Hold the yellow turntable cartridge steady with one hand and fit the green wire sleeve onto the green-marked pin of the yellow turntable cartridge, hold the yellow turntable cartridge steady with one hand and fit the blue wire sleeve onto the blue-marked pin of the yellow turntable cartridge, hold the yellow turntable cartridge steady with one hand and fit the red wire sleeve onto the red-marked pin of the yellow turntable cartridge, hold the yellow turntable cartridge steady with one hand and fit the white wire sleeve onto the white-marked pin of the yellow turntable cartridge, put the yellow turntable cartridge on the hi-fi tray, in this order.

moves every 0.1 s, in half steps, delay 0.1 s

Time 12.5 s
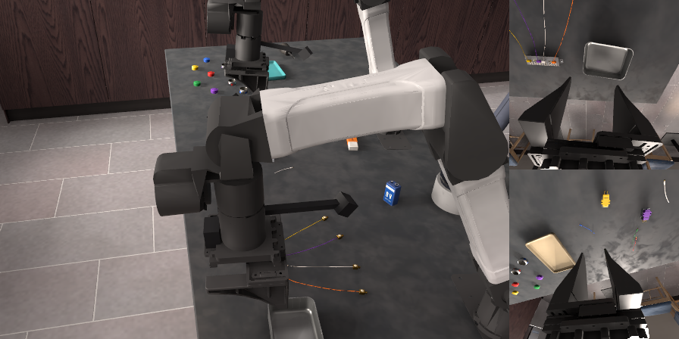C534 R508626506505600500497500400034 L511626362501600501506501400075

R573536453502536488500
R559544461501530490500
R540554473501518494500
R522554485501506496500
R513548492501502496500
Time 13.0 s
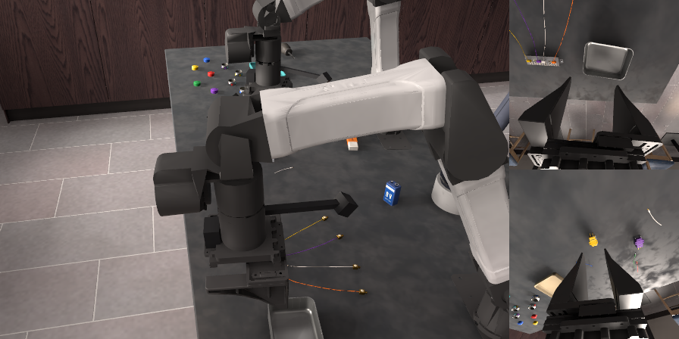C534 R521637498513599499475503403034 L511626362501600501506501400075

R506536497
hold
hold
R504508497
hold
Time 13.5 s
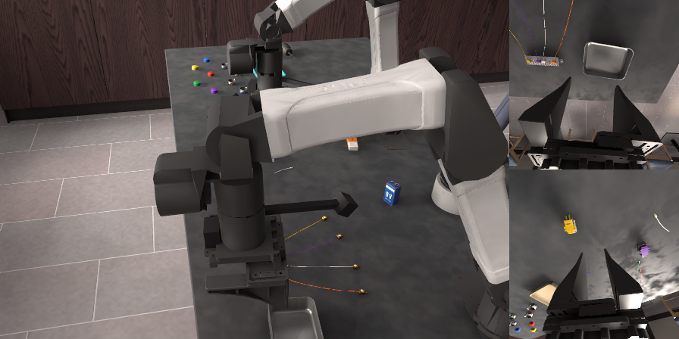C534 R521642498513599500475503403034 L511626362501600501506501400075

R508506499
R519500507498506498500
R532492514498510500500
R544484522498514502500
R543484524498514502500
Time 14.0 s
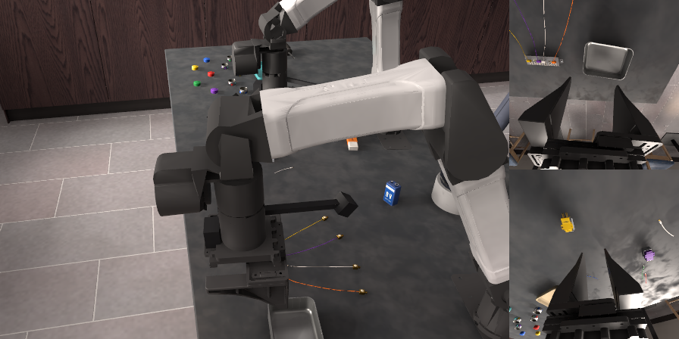C534 R526642499515599499471503404034 L511626362501600501506501400075

R536498519498510500500
R525510509
R516510504
hold
hold
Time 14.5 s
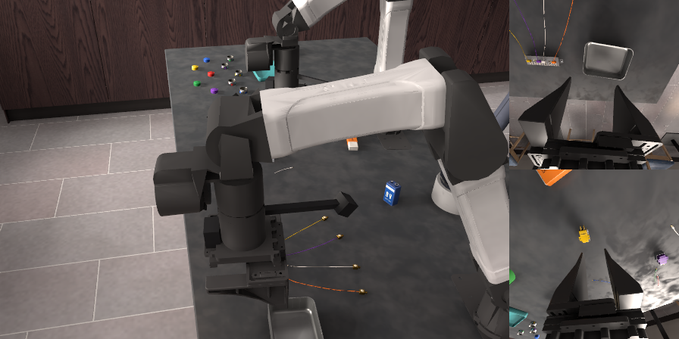C534 R532642503515599498466503406034 L511626362501600501506501400075

R504498501
R514502504500502502500
R525508507
R529514508500504500500
R528518506
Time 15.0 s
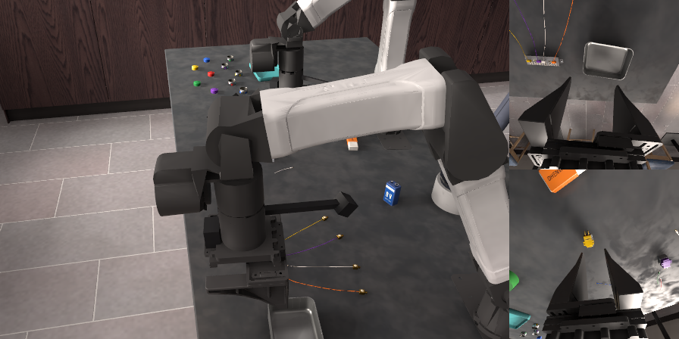C534 R535644504515599498465503406034 L511626362501600501506501400075

R520524503500502498500
R512528502501500496500
R506520501
hold
hold
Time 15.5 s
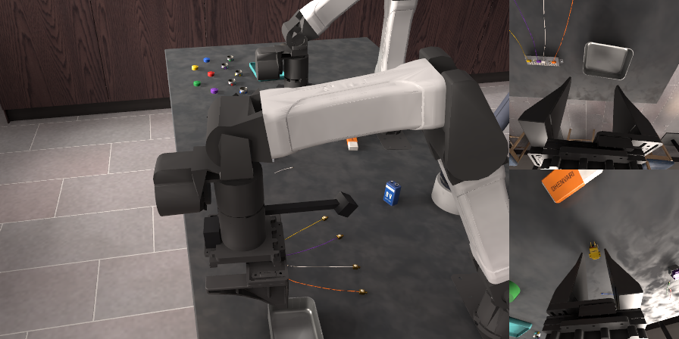C534 R538648504516599498465504406034 L511626362501600501506501400075

hold
R502506500500502498494
hold
R504504501500500498494
hold
R502504500500500498494
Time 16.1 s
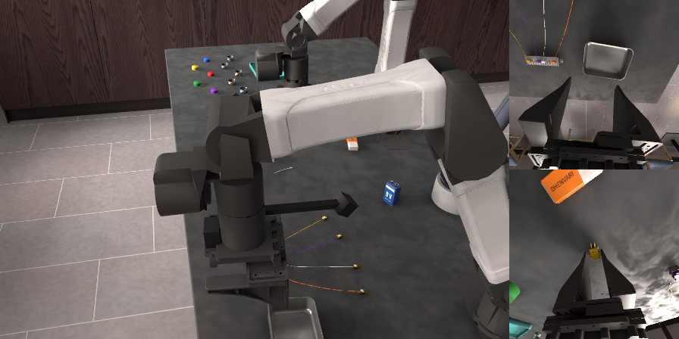C534 R538648504517599498465504406023 L511626362501600501506501400075

hold
R502504502500502498494
hold
R502504500500500498494
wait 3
R500474500502500502500 L493502509498518502460
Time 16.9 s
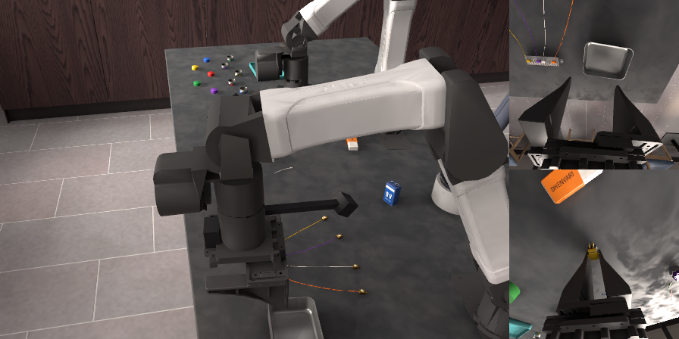C534 R538649504517599498465504407016 L511626362501600501506501400075

R496448499501498504500 L485504520496536501460
R493430493499484506500 L480506530494558503470
R494432483497462506500 L475506537492572503500
R501458476495438505500 L472506547490584503500
R506486472495420507500 L469504552488592500500
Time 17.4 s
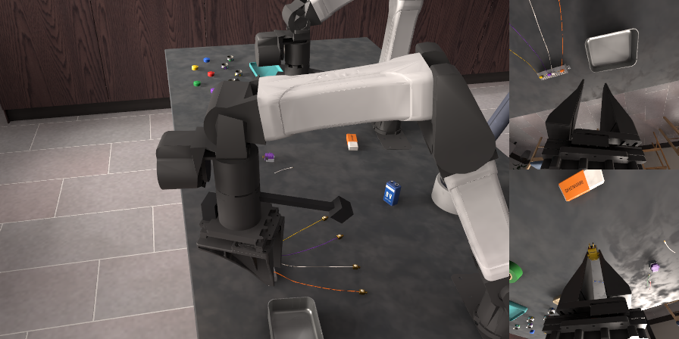C534 R538637502515599500481503402016 L508627368499600496465496406034

R512500473495412505500 L467504554488594500500
R515502474496410503500 L465504552488594500500
R517502474496412501500 L469508550486594498500
R516502472498412504500 L473512551484594496500
R512502469498410504500 L473514551484596496500
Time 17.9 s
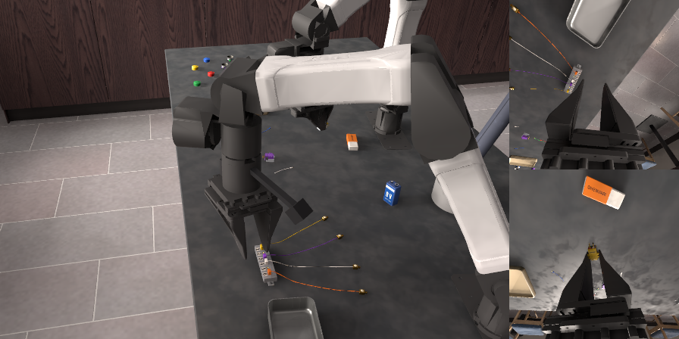C534 R541637495511599504552498415016 L501627381493599490409489460034

R512502469498410504500 L473516549485594494500
R512502469498410502500 L472512549482594496500
R512500471498410502500 L469506552482594498500
R510502473499412504500 L471502551482590498500
R510502473499410504500 L473496549482584500500
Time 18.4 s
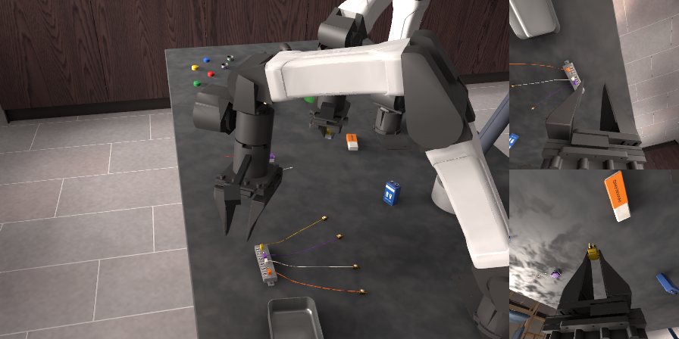C534 R543638488504600507597498476016 L494629394485598485408492539034

R512502471500410502500 L479494540486568500500
R510502471502410502500 L484492530490552503500
R510502469501410504500 L491488519494530503500
R510502467501410504500
R512502467502412502500
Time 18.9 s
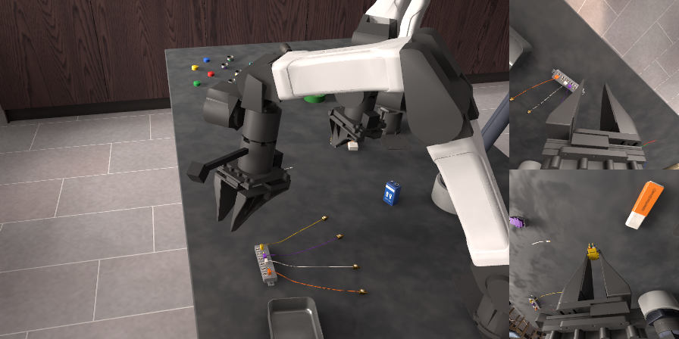C534 R545639480496600507586499550016 L490630401480597484434499575034

R510504471504414502500
R509504475503420504500
R507504477503426504500
R507504479503432504500
R506510483504442502500
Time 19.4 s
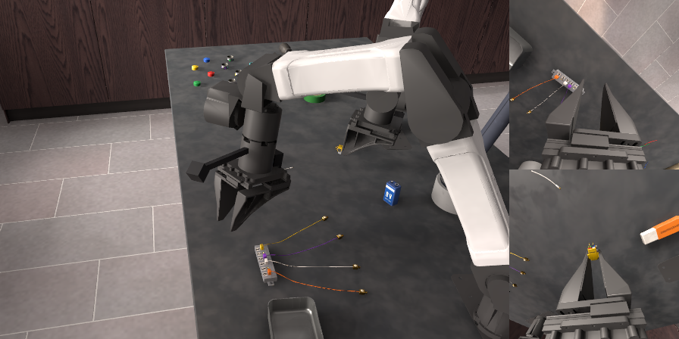C534 R548640473491599505534499594016 L490630401480597484434499575034

R505526491504462501500
R502542496504482501500
R502546500504494501500
R502542502
R501532504
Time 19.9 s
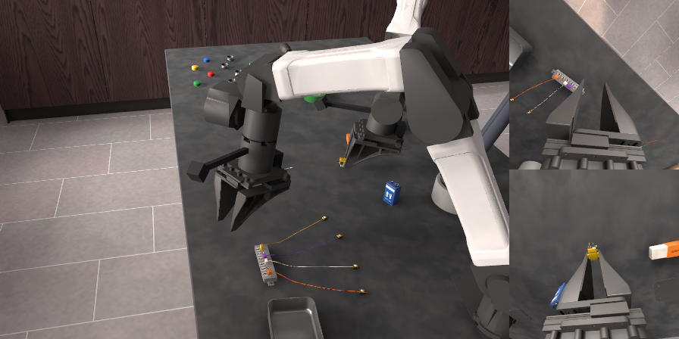C534 R549647471490599505513497599016 L490630401480597484434499575034

R501526504
hold
R500510502
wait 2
R502508502502498500514
hold
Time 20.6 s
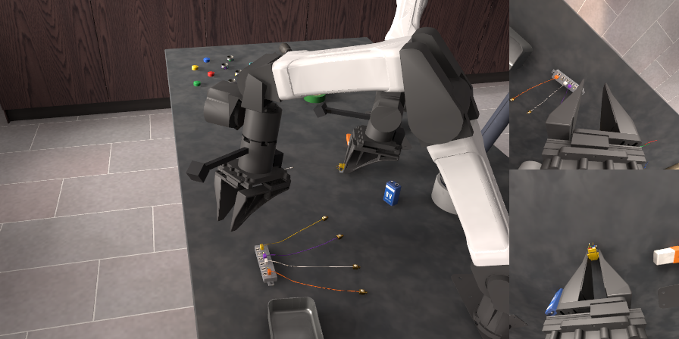C534 R549650471489599505513497599016 L490630401480597484434499575034

hold
hold
R500488500
R499452496500500502500
R491428495496512501500
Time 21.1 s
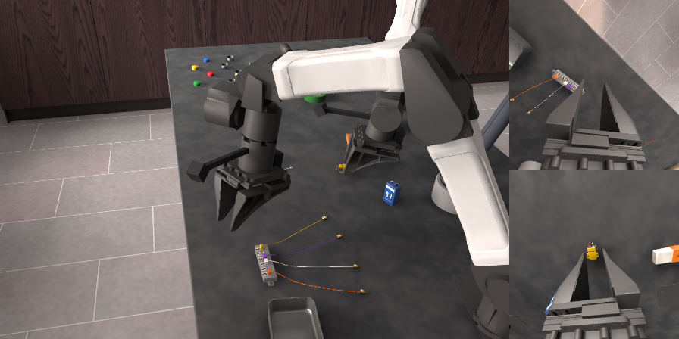C534 R549649472490599506513495599030 L490630401480597484434499575034

R478430495494534501500
R467454504496558499500
R458476513496578499500
R454490516496586499500
R454496516494590499500
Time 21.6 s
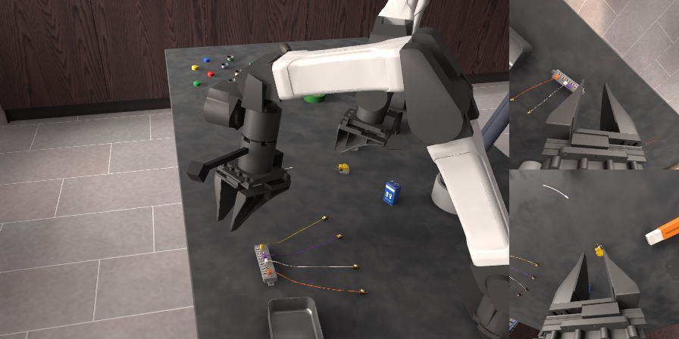C534 R542638473492599507553499585030 L490630401480597484434499575034

R454496516494590499500
R454496516496590499500
R452498514496590499500 L507490509500504502500
R452500514496590501500 L521494521500510502500
R452500516498590502500 L540498537500516502500
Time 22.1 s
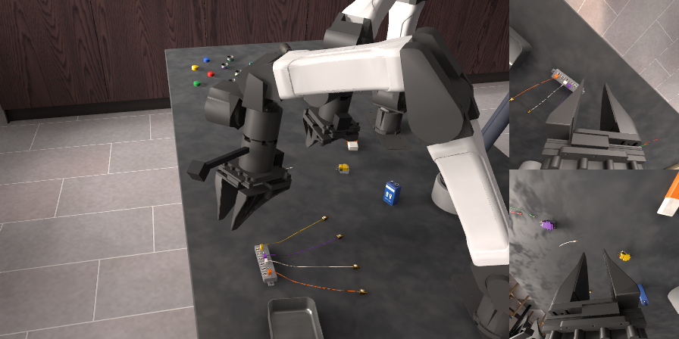C534 R531637476497600507597501524030 L491630403480597484435499576034

R452500514498590500500 L554500551500520502500
R452500512498590500500 L564498565502524502500
R452500512498590500500 L571496574502526502500
R452500512500590500500 L575496578502526502500
R450498514500590500500 L572496580501526504500
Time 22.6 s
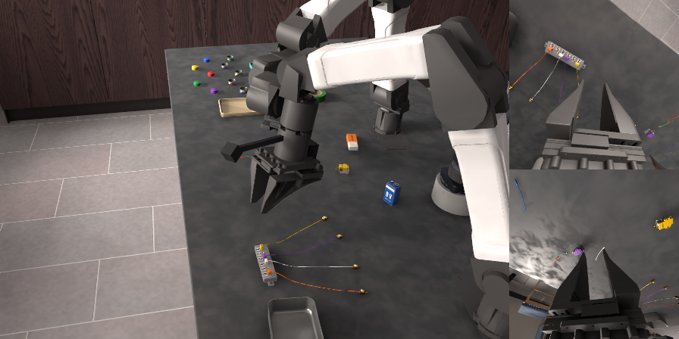C534 R520636480502600507586502449030 L506631418477597488450499587034

R450500516500590500500 L573496578502528502500
R449500518500590500500 L573492578502530502500
R452502516500590498500 L570494582504528502500
R452502516500590498500 L570500586502528502500
R454504514502588498500 L572504586500530500500
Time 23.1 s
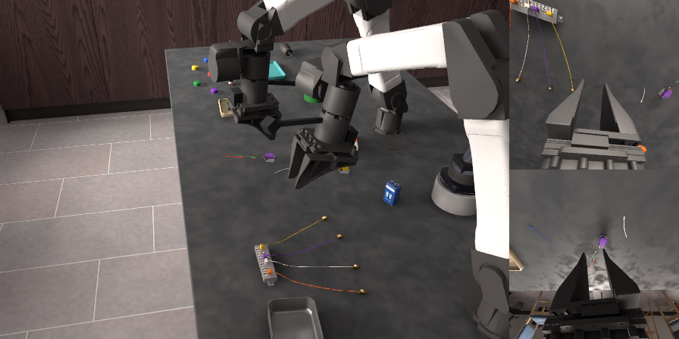C534 R508635483506600505526503403030 L523631438474597495472498596034

R454502512502584498500 L574504584500530500500
R460504511502574498500 L574506584498530500500
R468504510500558500500 L574508580498530500500
R479504507500540500500 L574510580498532500500
R487504504 L573510578500532500500
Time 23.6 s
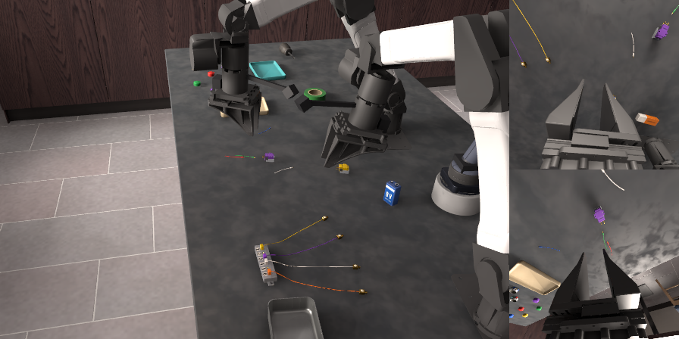C534 R500635486508600502465505406030 L541632458474597501497498600034

L562524566500526500500
L543548544498516500500
L523560523
L509554507
L504540501
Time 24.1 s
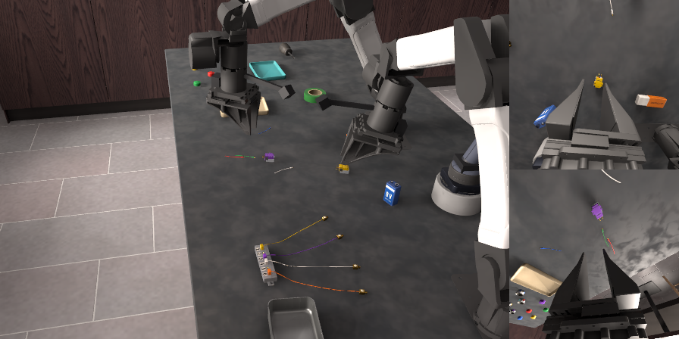C534 R499635487508600502461505408030 L552639469474596505511498599034

hold
L501518496496502499500
L501514496
hold
L506516499498500498500
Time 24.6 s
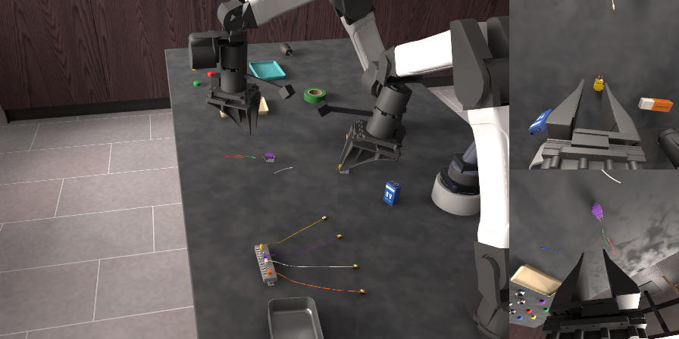C534 R499635487508600502461505408030 L552642469474596505512498599034

L514522500500500498500
L520530503502500498500
L520532503500502498500
L519536494497502496500
L513534494
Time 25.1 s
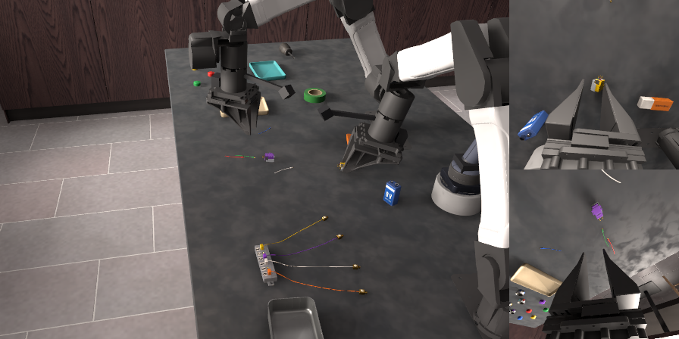C534 R499635487508600502461505408030 L554645471474596508512495599034

L506526497
hold
hold
L496496499500500498500
L486480496502500500500
L491478491
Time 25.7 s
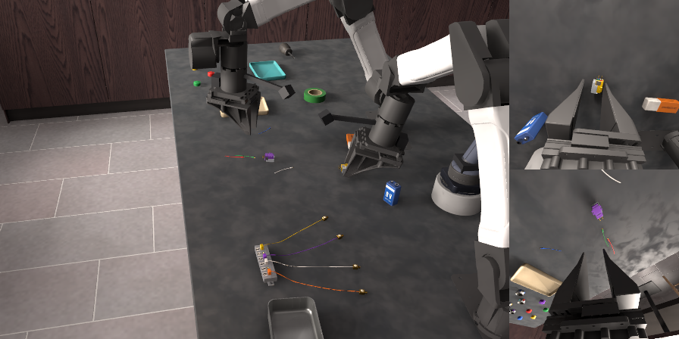C534 R499635487508600502461505408030 L554646470475597507512496599034

L496480485502500498500
L498480484
L498482486500500500500
L498486486500500500500
L498488486
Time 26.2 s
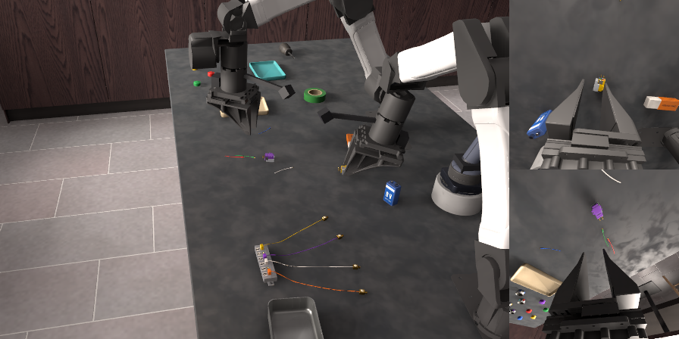C534 R499635487508600502461505408030 L553644467475597507512496599034

L496490483502500500500
L496492485
hold
hold
hold
R496504498498502498518 L498470502
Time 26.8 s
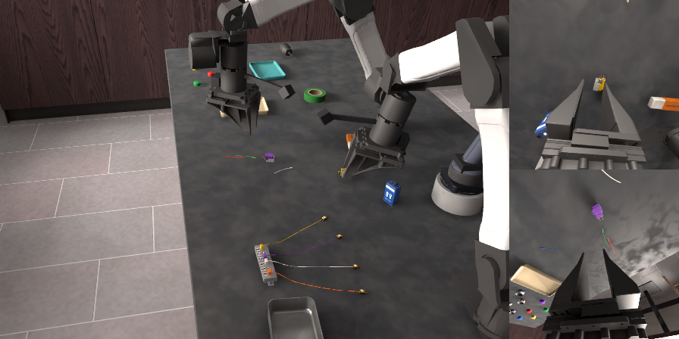C534 R499635487508600502461505408030 L553643465475597507512496599034

L496448503504500501500
L481434491506492501500
R502502498500498500500 L461436471506482501500
R517500492497486506500 L443454444502474500500
R534498486493470509500 L431476425500468500500
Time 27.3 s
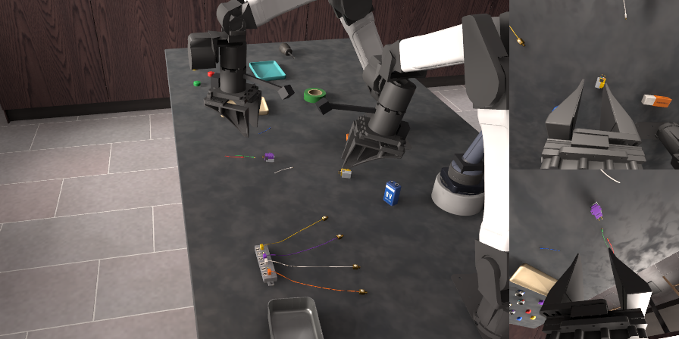C534 R499636486508600502462505408048 L550635462475597506507495600034

R551494476488452515500 L424486418500466502500
R556488469485440520500 L420488413500466502500
R569488467483430524500 L420488415500466502500
R577488466483424524500 L420488415500464500500
R583492466483422524500 L420490419498464500500
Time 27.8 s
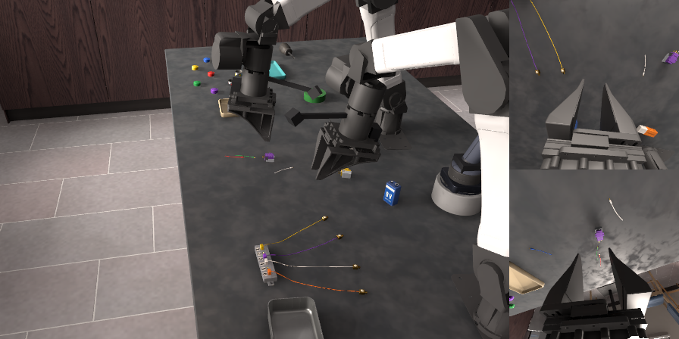C534 R510636481496600493501493400048 L531632444474597499480495598034

R583494468483422524500 L417488423500464502500
R585496469483420524500 L419488425500464502500
R585496469483420524500 L422492419498464500500
R586496471483420524500 L424494416498464498500
R586496471483422524500 L424492418498464500500
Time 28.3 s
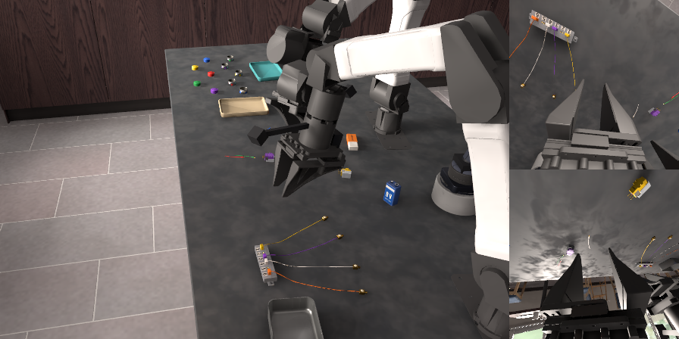C534 R529635473486595472565487425048 L512630425475596492453495588034

R584498471483424522500 L427492424498466500500
R581506470483430520500 L430492430498468500500
R561522478488450515500 L443496440498474498500
R538540487495470509500 L456500454498480498500
R519548496500486502500 L476502471
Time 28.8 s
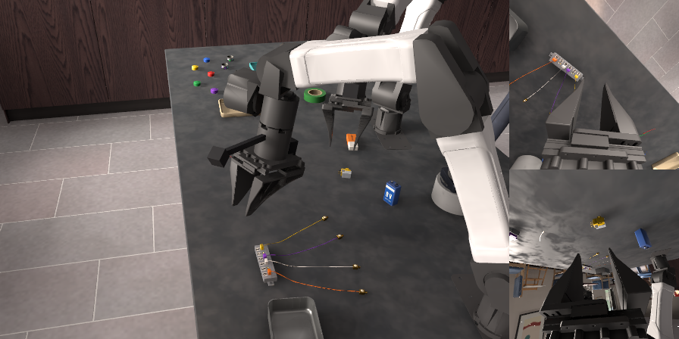C534 R548636466493588452597495477048 L495627407478596486432495573034

R510548503502496498500 L490504487498494500500
R506534503 L497504494
hold
hold
hold
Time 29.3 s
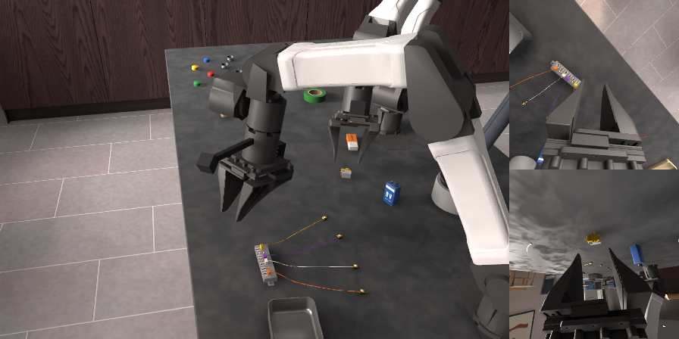C534 R550644466495588452598496482048 L492627404479596484428495570034

R504518502501504494500
R505530505501506492500
R505536505501506492500
R503532504
R502526502
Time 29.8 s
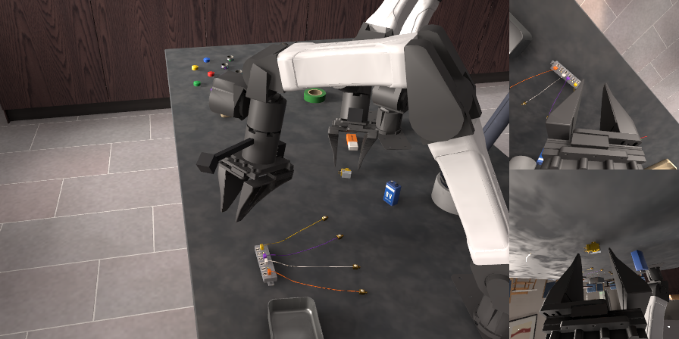C534 R550648466496588453598493479048 L492627404479596484428495570034

R502522502
hold
hold
hold
R504506501498500498497
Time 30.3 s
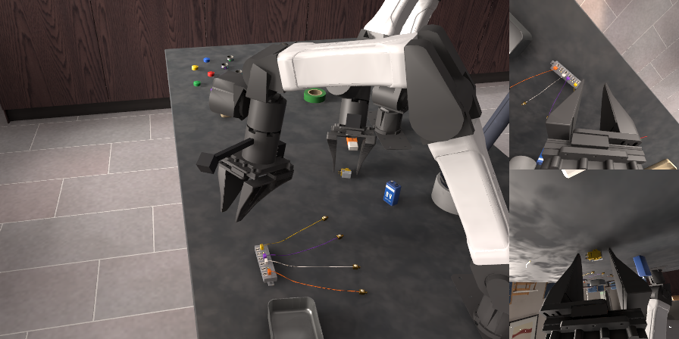C534 R550651466496588453598493479048 L492627404479596484428495570034

hold
R502504502500500500497
hold
R502504502500500500497
hold
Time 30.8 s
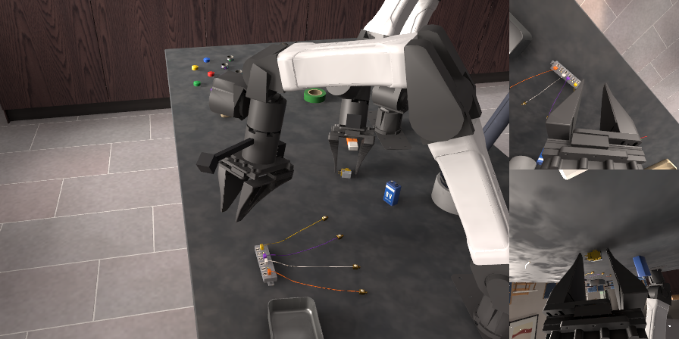C534 R550651466496588452598493479039 L492627404479596484428495570034

R502504502500500500497
hold
R500504502500502500497
hold
R504504502502500498497
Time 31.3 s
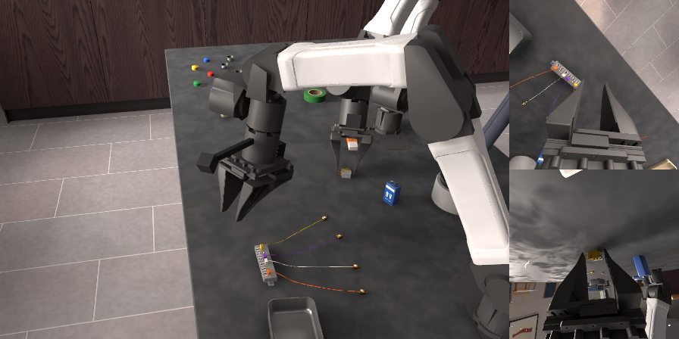C534 R550651466496588452598493479033 L492627404479596484428495570034

R503504504
R501504504500500498497
hold
R502504502500500500497
hold
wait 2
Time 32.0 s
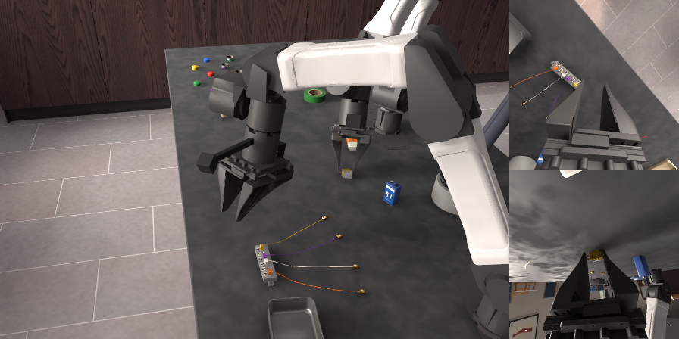C534 R550651466496588452598493479028 L492627404479596484428495570034

R500490502512498500500
R498476502522494499500
R494472499534492498500
R490476499545490498500
R490484501553490497500
R488490502557490497500
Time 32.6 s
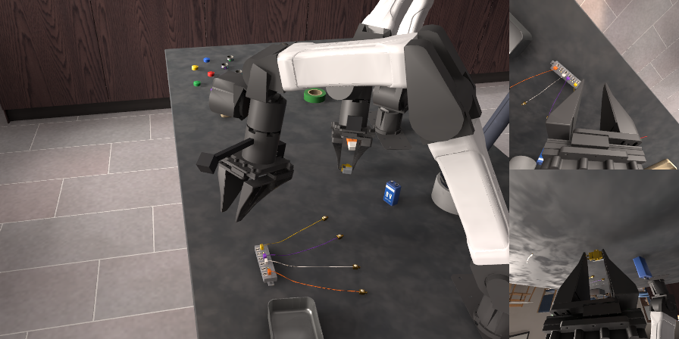C534 R550647467499596472598496483027 L492627404479596484428495570034

R490494503559488498500
R490494501557488497500
R492494501553490497500
R492494501549492496500
R494496499545492498500
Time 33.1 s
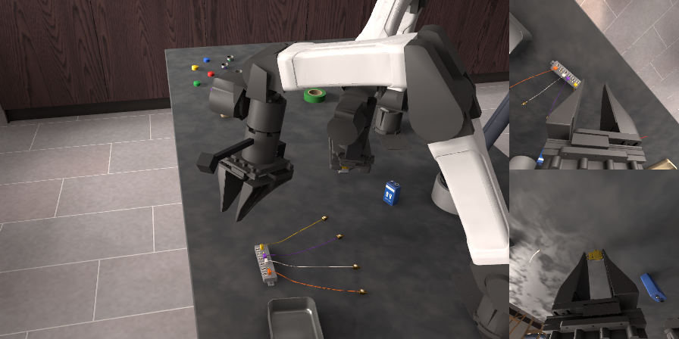C534 R547644468501598520600501491027 L492627404479596484428495570034

R494498499541492497500
R494498501534494498500
R494500501531494498500
R496508501526494499500
R496516499520496499500
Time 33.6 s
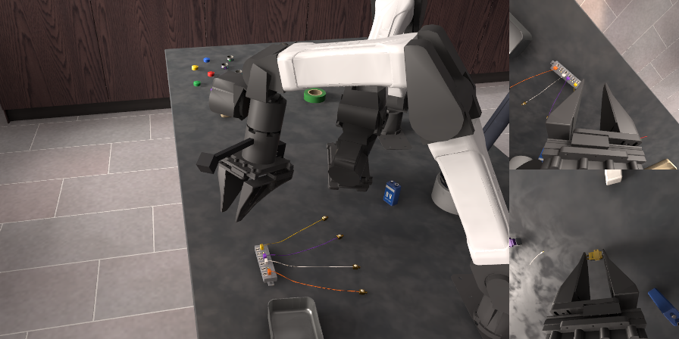C534 R545643469500587550600501498027 L492627404479596484428495570034

R498522500514498500500
R498530500510500499500
hold
R500532500504500499500
hold
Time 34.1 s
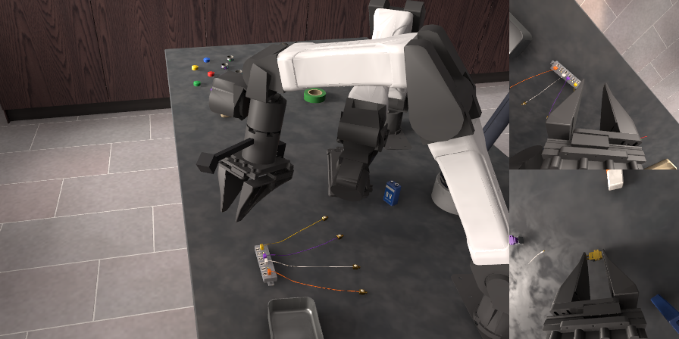C534 R544643469499581558600501500027 L492627404479596484428495570034

hold
R500530500500502500516
hold
R500526500
R500514500
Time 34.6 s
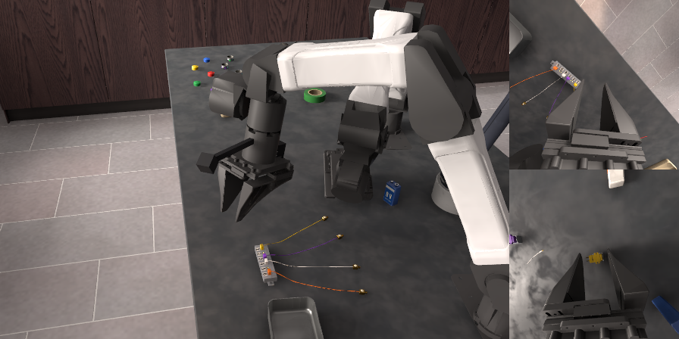C534 R544644468499581558600501500043 L492627404479596484428495570034

R502492502498500504500
R501468508491502507500
R491448521476518511500
R482442534462532513500 L502504500
R471454555452548510500 L516500516500504500500
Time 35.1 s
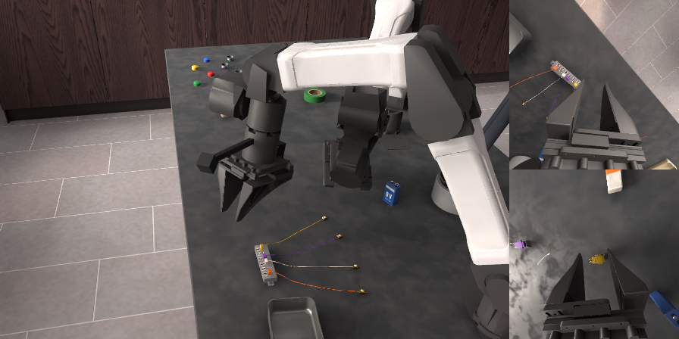C534 R543639471499586550600505493043 L492627404479596484428495570034

R467470566451554506497 L532496532500512502500
R467480568453558502500 L552496551500520502500
R466484562457560503497 L563494563501524504500
R450490540473572505500 L569494573501528504500
R433498516491584505497 L575496578501530504500
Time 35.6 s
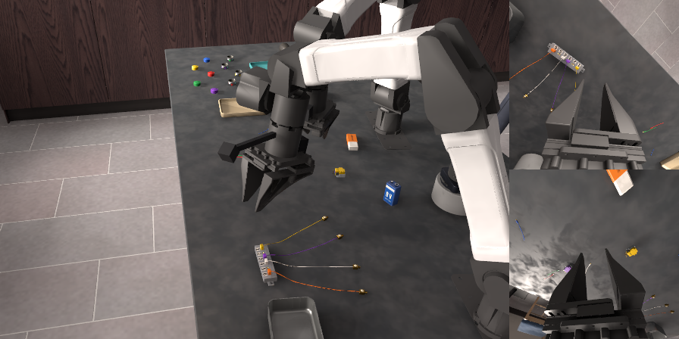C534 R534633485510599511584498445038 L503628415477596487439496579034

R418506497503592504500 L574498580502530502500
R410510490505594505497 L576500582502530502500
R411510486505594507500 L576500582500530502500
R411510484505594507500 L580500583500530502500
R415510487505590505500 L580500583500530502500
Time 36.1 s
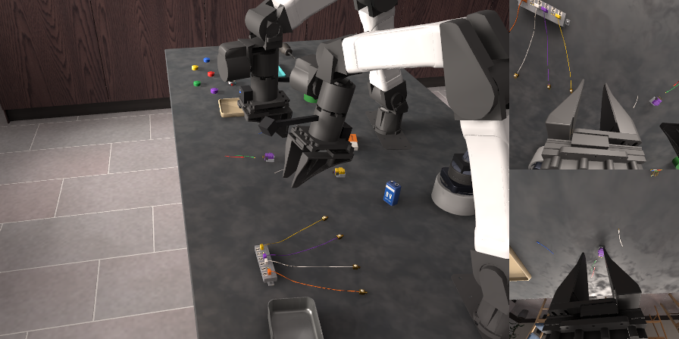C534 R515634483510599505520503402032 L521629436474596494461495592034

R422512492505584505500 L580502585500530502500
R438510494504570502500 L578504583500530502500
R452508494502554502500 L576504584498530502500
R470508496502530500500 L576506580498532502500
L575510576498530502500
